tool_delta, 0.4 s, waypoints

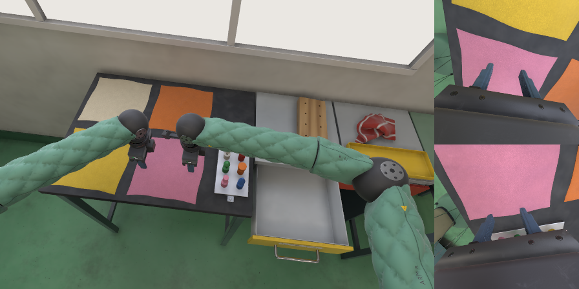R -30 781 389, 0 100 0, 9 0 100, 56. L -201 796 404, 0 100 -1, 9 1 100, 56. Base. Camera 1709, 6 86 51, 100 -7 0

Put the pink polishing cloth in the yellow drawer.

R500501519500500500500 L501499503 B500500500
